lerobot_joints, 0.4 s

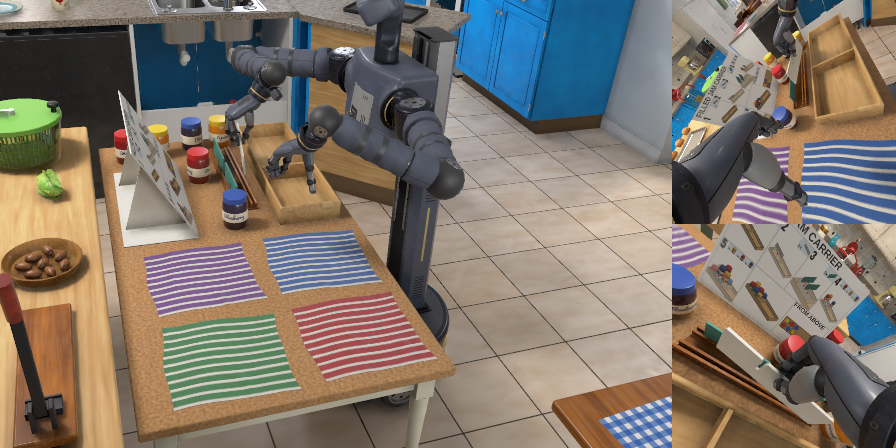R joints 86 38 -76 130 56 -102 88, 460 -103 133, 1 0 -100, 100 -8 1, 0, tips 16 39 124, 21 53 126, 3 51 125, -12 50 121, -27 49 109. L joints 81 75 -57 104 117 -85 -37, 450 320 213, 0 0 -100, -35 94 0, 96, tips 15 12 123, 21 -106 124, 4 -106 125, -13 -107 122, -28 -104 102. Torso joints 583. Base. Camera 1034 1752 1035, -37 -77 -52, -91 41 5
{"right_j1.pos": 85.8, "right_j2.pos": 38.2, "right_j3.pos": -76.2, "right_j4.pos": 129.6, "right_j5.pos": 56.3, "right_j6.pos": -102.2, "right_j7.pos": 88.4, "right_grip.pos": 0, "right_thumb_x.pos": 16.2, "right_thumb_y.pos": 38.5, "right_thumb_z.pos": 123.9, "right_index_x.pos": 21.2, "right_index_y.pos": 53.1, "right_index_z.pos": 126.1, "right_middle_x.pos": 3.1, "right_middle_y.pos": 51.1, "right_middle_z.pos": 125.3, "right_ring_x.pos": -12.1, "right_ring_y.pos": 50.0, "right_ring_z.pos": 120.8, "right_little_x.pos": -27.3, "right_little_y.pos": 49.1, "right_little_z.pos": 109.2, "left_j1.pos": 81.1, "left_j2.pos": 75.3, "left_j3.pos": -56.8, "left_j4.pos": 103.6, "left_j5.pos": 117.1, "left_j6.pos": -85.3, "left_j7.pos": -37.1, "left_grip.pos": 100, "left_thumb_x.pos": 15.1, "left_thumb_y.pos": 12.0, "left_thumb_z.pos": 123.1, "left_index_x.pos": 21.1, "left_index_y.pos": -105.7, "left_index_z.pos": 124.2, "left_middle_x.pos": 4.0, "left_middle_y.pos": -106.2, "left_middle_z.pos": 125.3, "left_ring_x.pos": -12.5, "left_ring_y.pos": -106.9, "left_ring_z.pos": 121.6, "left_little_x.pos": -28.2, "left_little_y.pos": -104.4, "left_little_z.pos": 102.2, "t1.pos": 583.3, "forward.pos": 0.0, "left.pos": 0.0, "turn_left.pos": 0.0}

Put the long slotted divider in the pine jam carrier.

{"right_j1.pos": 96.6, "right_j2.pos": 29.7, "right_j3.pos": -85.3, "right_j4.pos": 130.8, "right_j5.pos": 63.0, "right_j6.pos": -101.6, "right_j7.pos": 101.8, "right_grip.pos": 0, "right_thumb_x.pos": 19.2, "right_thumb_y.pos": 67.7, "right_thumb_z.pos": 110.2, "right_index_x.pos": 19.0, "right_index_y.pos": 32.1, "right_index_z.pos": 116.0, "right_middle_x.pos": 4.7, "right_middle_y.pos": 43.0, "right_middle_z.pos": 120.9, "right_ring_x.pos": -11.9, "right_ring_y.pos": 48.6, "right_ring_z.pos": 119.9, "right_little_x.pos": -28.0, "right_little_y.pos": 49.8, "right_little_z.pos": 109.2, "left_j1.pos": 81.2, "left_j2.pos": 75.3, "left_j3.pos": -56.8, "left_j4.pos": 103.6, "left_j5.pos": 117.2, "left_j6.pos": -85.4, "left_j7.pos": -37.0, "left_grip.pos": 100, "left_thumb_x.pos": 15.0, "left_thumb_y.pos": 12.0, "left_thumb_z.pos": 123.1, "left_index_x.pos": 21.1, "left_index_y.pos": -105.7, "left_index_z.pos": 124.2, "left_middle_x.pos": 3.9, "left_middle_y.pos": -106.2, "left_middle_z.pos": 125.3, "left_ring_x.pos": -12.6, "left_ring_y.pos": -106.9, "left_ring_z.pos": 121.5, "left_little_x.pos": -28.2, "left_little_y.pos": -104.4, "left_little_z.pos": 102.2, "t1.pos": 582.4, "forward.pos": 0.0, "left.pos": 0.0, "turn_left.pos": 0.0}
